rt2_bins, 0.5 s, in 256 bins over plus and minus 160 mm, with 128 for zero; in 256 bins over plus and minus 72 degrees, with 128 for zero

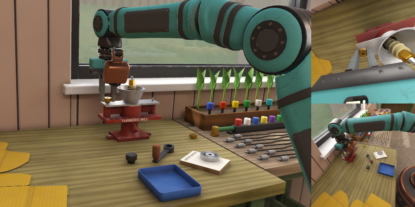R 842 327 136, 0 0 -100, 7 -100 0, 23. Camera -184 552 372, 91 -34 -23, -34 -94 7

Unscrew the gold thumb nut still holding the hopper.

0 128 128 128 128 128 128 255
